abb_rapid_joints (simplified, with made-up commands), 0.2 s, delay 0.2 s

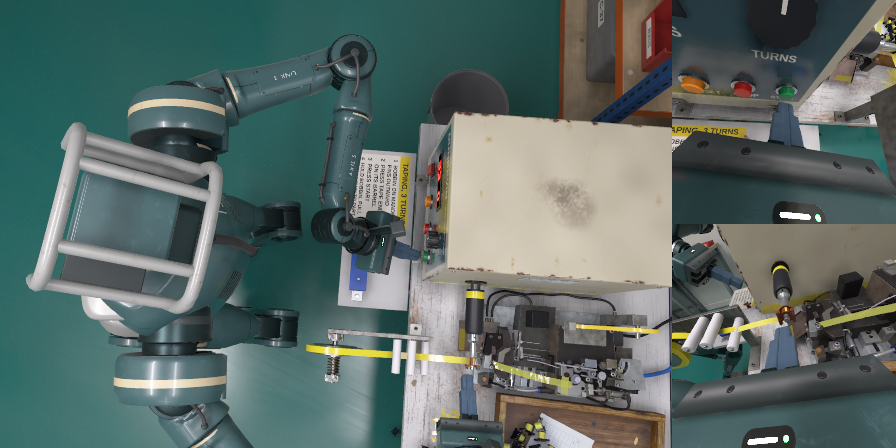R joints 68 52 -69 63 -34 76 -88, 556 -240 864, 7 93 -35, 100 -8 -1, 0. L joints 82 24 -92 124 33 -88 88, 459 2 852, 73 -17 -66, -22 -98 0, 0. Torso joints 257. Base. Camera 315 -126 2012, 0 16 -99, 100 -1 0
T_ROB_R: MoveAbsJ [67.5,52.2,-69.1,63.5,-33.8,76.0,-88.0], v10, fine, tool0;
T_ROB_R: g_MoveTo 0.0;
T_ROB_L: MoveAbsJ [82.4,23.7,-91.7,123.6,32.8,-87.9,88.1], v10, fine, tool0;
T_ROB_L: g_MoveTo 0.0;
Set_torso [257.2];
Set_base [0.0,0.0,0.0];

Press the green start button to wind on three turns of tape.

T_ROB_R: MoveAbsJ [68.3,50.8,-68.7,60.6,-33.4,77.7,-88.2], v60, fine, tool0;
T_ROB_L: MoveAbsJ [82.3,23.7,-92.0,123.7,32.1,-87.9,88.3], v10, fine, tool0;
T_ROB_L: g_MoveTo 0.3;
Set_base [-0.1,0.0,0.0];
